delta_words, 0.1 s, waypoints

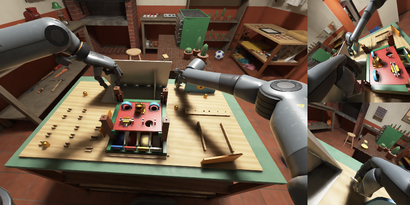R 161 486 645, -21 98 1, 5 0 100, 8, tips 17 32 123, 24 57 124, 6 57 125, -13 41 58. L -178 294 396, -1 100 0, -89 -1 -45, 30, tips 17 -24 124, 26 -70 124, 6 -70 125, -13 -40 67. Base. Head 3 46. Camera 541, 0 72 70, 100 0 0

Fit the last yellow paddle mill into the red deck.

R up 47 tipaway 0 close 8t501509498i500495498m500492496r500501499 L right 0 tipaway 0 open 1t500500500i500501500m500500500r500500499 B500500501 E500500
